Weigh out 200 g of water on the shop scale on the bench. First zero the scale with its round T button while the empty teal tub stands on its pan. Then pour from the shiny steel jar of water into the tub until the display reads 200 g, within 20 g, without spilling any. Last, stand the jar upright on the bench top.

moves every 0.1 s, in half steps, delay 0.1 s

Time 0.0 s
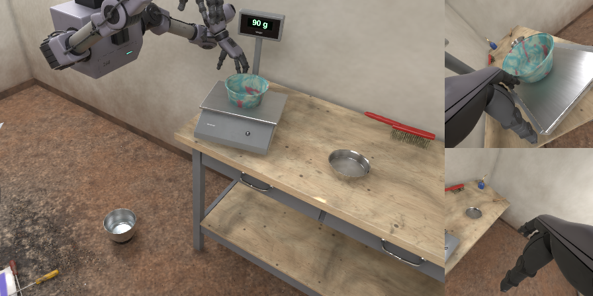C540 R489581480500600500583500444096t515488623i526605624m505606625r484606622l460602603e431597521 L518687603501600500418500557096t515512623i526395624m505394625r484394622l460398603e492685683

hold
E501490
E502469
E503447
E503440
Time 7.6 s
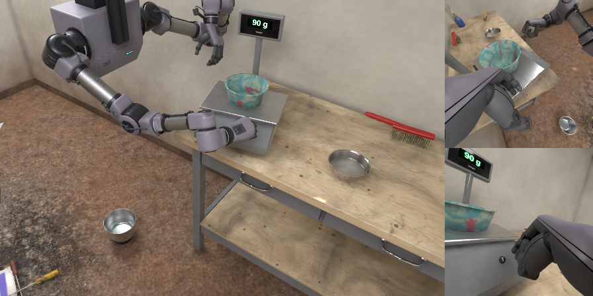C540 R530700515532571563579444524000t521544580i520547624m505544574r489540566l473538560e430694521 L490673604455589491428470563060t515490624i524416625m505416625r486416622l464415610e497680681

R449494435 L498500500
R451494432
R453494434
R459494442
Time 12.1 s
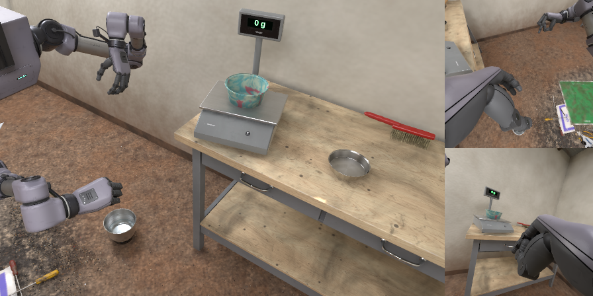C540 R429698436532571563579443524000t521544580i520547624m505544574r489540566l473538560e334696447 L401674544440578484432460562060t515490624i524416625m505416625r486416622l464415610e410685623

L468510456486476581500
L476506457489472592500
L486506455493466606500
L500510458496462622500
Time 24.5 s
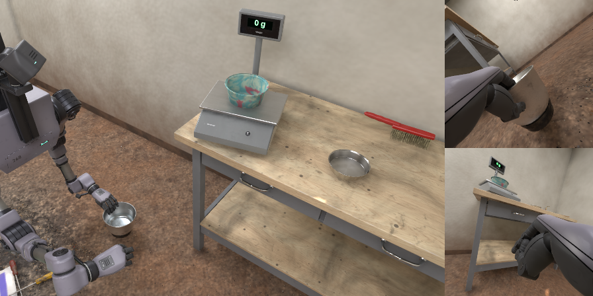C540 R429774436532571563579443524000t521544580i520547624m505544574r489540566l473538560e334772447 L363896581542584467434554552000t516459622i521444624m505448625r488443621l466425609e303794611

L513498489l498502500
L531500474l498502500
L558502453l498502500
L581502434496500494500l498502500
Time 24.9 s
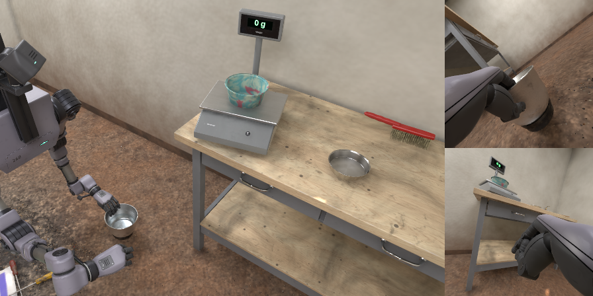C540 R428774436532571563579444524000t521544580i520547624m505544574r489540566l473538560e334772447 L367897578542585467433553552000t516459622i521444624m505448625r488443621l466425609e305795610

L604500413m500511494r500503499l498502500
L623494398l498502500
L642484385l498502500
L656466374498500496500l497502500
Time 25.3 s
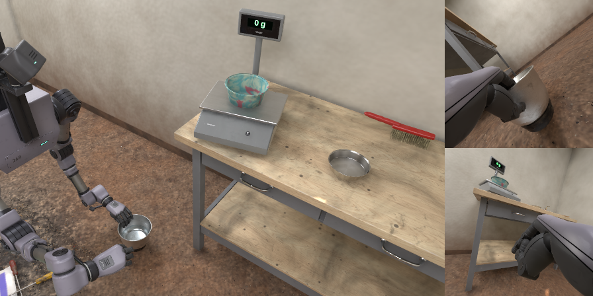C540 R428774436532571563579444524000t521544580i520547624m505544574r489540566l473538560e334772447 L390898558543584467434554552000t516460622i521444623m505448625r488443621l466426609e314802601

L665446364500500496500l497502500
L673426358l497502500
L675402358l497502500
L671380362498498496500l497502500
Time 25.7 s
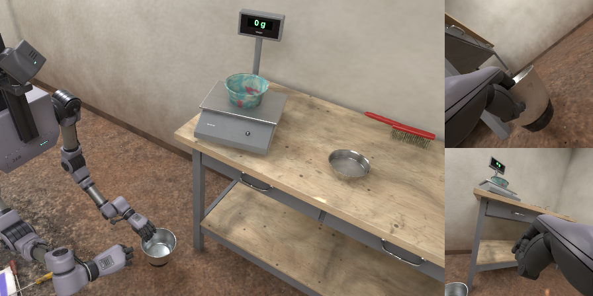C540 R428774436532571563579444524000t521544580i520547624m505544574r489540566l473538560e334772447 L426887529543585468434553552000t516460622i521444624m505448625r488443621l466426609e332807585

L665358368500496496500l497502500
L654338377l497502500
L640322389498496494500l497502500
L623312404498496494500l497502500
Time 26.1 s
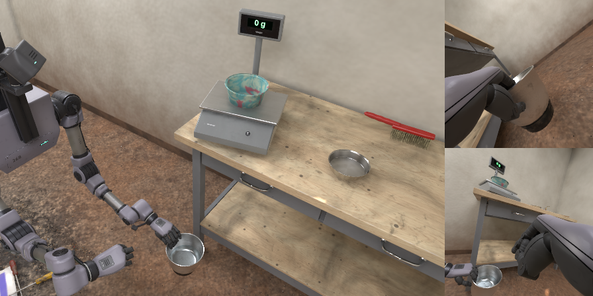C540 R428774436532571563579444524000t521544580i520547624m505544574r489540566l473538560e334772447 L460857501543585470432552552000t516460622i521444623m505448625r488443621l466426609e353806567

L604314421498496494500m500511493l496502500
L585314434498496494500l496502500
L567326447498496494500l496502500
L552340459498496496500l496502500
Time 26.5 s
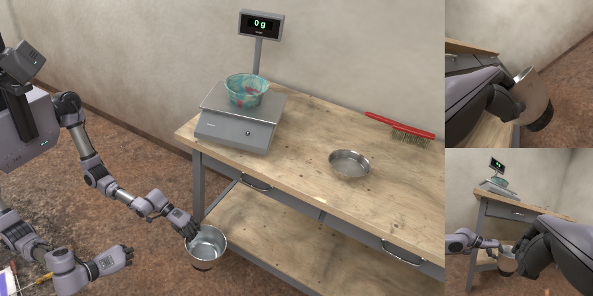C540 R429774436532571563579443524000t521544580i520547624m505544574r489540566l473538560e334772447 L480819485544585472431552550000t516460622i521444623m505448625r488443621l466426609e371796551

L538358468496496494500l496502500
L527380477496496494500l496502500
L517404485496496494500l496502500
L510432491l496502500
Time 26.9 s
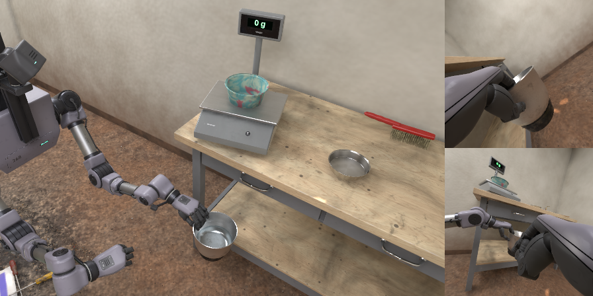C540 R428774436532571563579443524000t521544580i520547624m505544574r489540566l473538560e334772447 L488791479545585473429553547000t516460622i521444623m505448625r488443621l466426609e381786541

L506458494r500502500l495502500
Ll495502500
L502492500r500503499l495502500
Lr500504499l495502500
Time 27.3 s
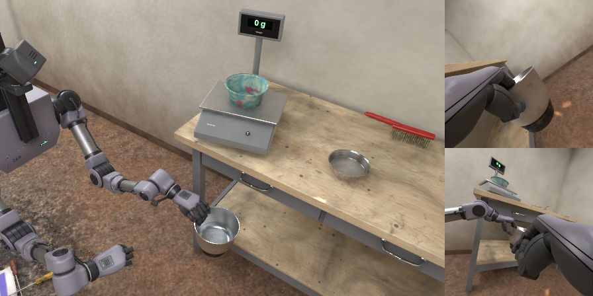C540 R428774436532571563579444524000t521544580i520547624m505544574r489540566l473538560e334772447 L489785478545585473429553547000t516460622i521444623m505448625r488443622l466425609e383783539

Ll495502500
Ll495502500
Ll495502500
L504492498r500504499l495502500
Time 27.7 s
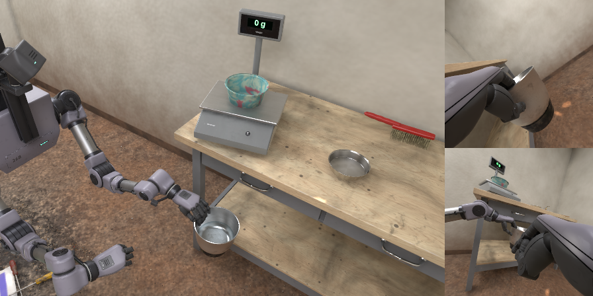C540 R428774436532571563579444524000t521544580i520547624m505544574r489540566l473538560e334772447 L489785478546585473429553547000t516460622i521444623m505448625r488444622l466425609e383783539

Ll495502500
Ll494502500
Lr500505498l494502500
Lt502470484l494502500
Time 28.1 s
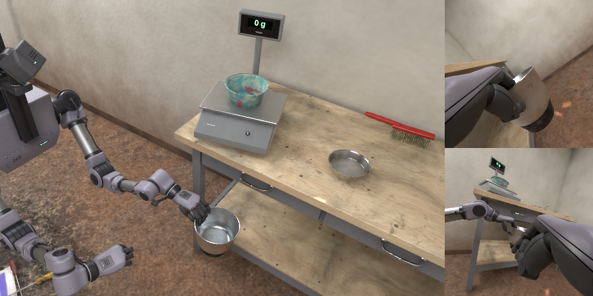C540 R428774436532571563579444524000t521544580i520547624m505544574r489540566l473538560e334772447 L489785478546585473429553547000t516460622i521444623m505448625r488444622l466425609e384783538

Ll494502500
R502498498 L504492500l494502500
R502492498 L504488500l494502500
R502486498e500486500 L502480500l494503500e500486500
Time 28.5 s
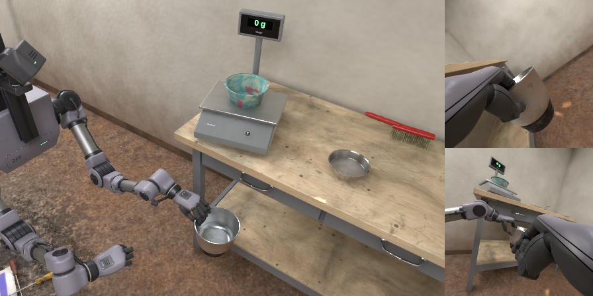C540 R428774436532571563579444524000t521544580i520547624m505544574r489540566l473538560e334772447 L489784478546585473429553547000t516460622i521444623m505448625r488444622l466425608e384783539

R504478500e500478500 L502472498l494503500e498478500
R504474498e500472500 L502466498i499515493l494502500e498472500
R504470498e500470500 L502464498l493502500e498470500
R502460498e500462500 L500456500l493502500e498462500
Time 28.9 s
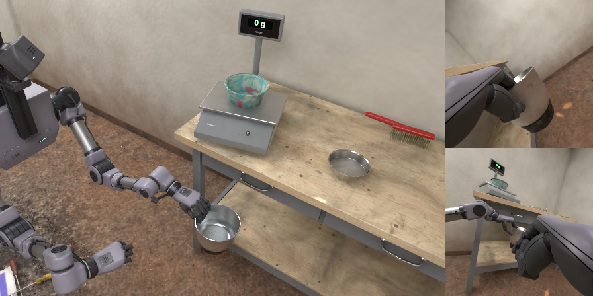C540 R428769436532571563579444524000t521544580i520547624m505544574r489540566l473538560e334768447 L489780478545585473429553547000t516460622i521444623m505448625r488444622l466426608e384779538

R502454500e500458500 L502450500l493502500e498458500
R502450500e500456500 L502446500l493502500e500456498
R502444500e502454498 L502438500l493502500e502454498
R504446498e502454498 L502440500l493503500e500454498
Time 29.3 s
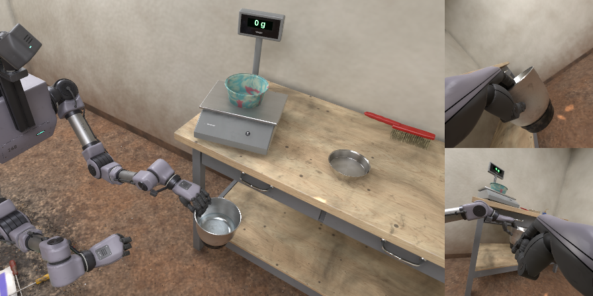C540 R428759436532571563579444524000t521544580i520547624m505544574r489540566l473538560e334759447 L489769478545585473429553547000t516460622i521444623m505448625r488444622l466425608e384769538

R504452498e502454498 L502446500l493503500e500456498
R502456498e500456500 L502452500l493502500e498458500
R502454500e500456500 L500450500l493502501e500456500
R502456500e500458500 L500450500l492502501e498458500
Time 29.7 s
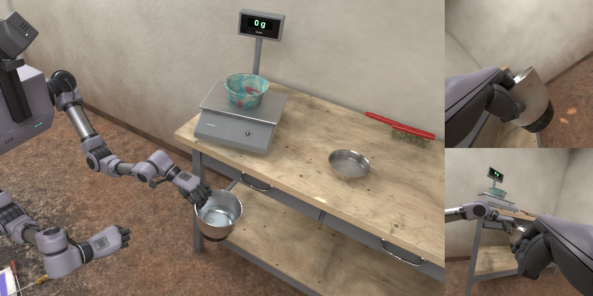C540 R428748436532571563579444524000t521544580i520547624m505544574r489540566l473538560e334749447 L489759478546585473429553547000t516460622i521444623m505448625r488444622l466425608e384759538

R502456500e500458500 L502450500l492503500e498458500
R502456498e500456500 L502450500l492503500e500458500
R502454498e500456500 L502448500m500511493l492503500e500456500
R502452498e500454500 L502446500l492502500e500456498
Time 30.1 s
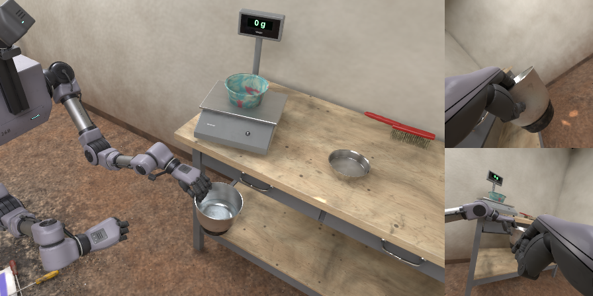C540 R428739436532571563579444524000t521544580i520547624m505544574r489540566l473538560e334739447 L489749478545585473429553547000t516460622i521444623m505448625r488444622l466425608e384750538

R502456498e500456500 L502450498l492503500e498458500
R502456500e500456500 L500452500l492503500e498458500
R502454500e500456500 L500450500l492503500e498458500
R502454500e500454500 L500450500l492502500e500456500
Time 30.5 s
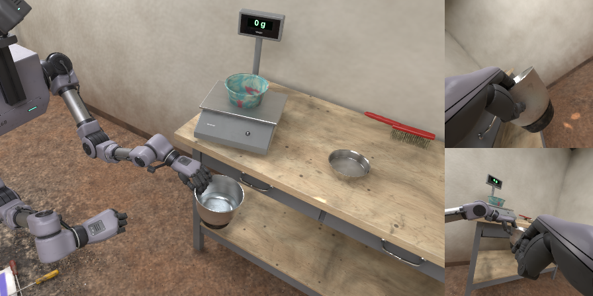C540 R428729436532571563579444524000t521544580i520547624m505544574r489540566l473538560e334730447 L489740478545585473429553547000t516460622i521444623m505448625r488444622l466425608e384740538

R504454498e500454500 L502448498l491502500e500454500
R504452498e500454500 L502446500t503470484l491502500e500456500
R502454500e500456500 L502448500l491503500e500456500
R502456500e500456500 L502450500l491503500e500456500
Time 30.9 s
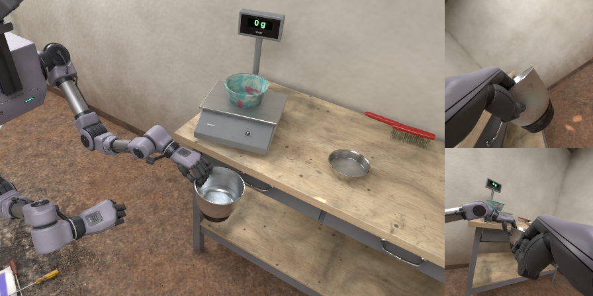C540 R428719436532571563579443524000t521544580i520547624m505544574r489540566l473538560e334719447 L489729478546585473429553547000t516460622i521444623m505448625r488444622l466425608e384730538

R502454500e500454500 L500450500l491503500e500456500
R502452498e500454500 L502446500l491503500e500454500
R502452498e500456500 L502446500l491502500e500456500
R502454498e500456500 L502448500l491502500e500458500
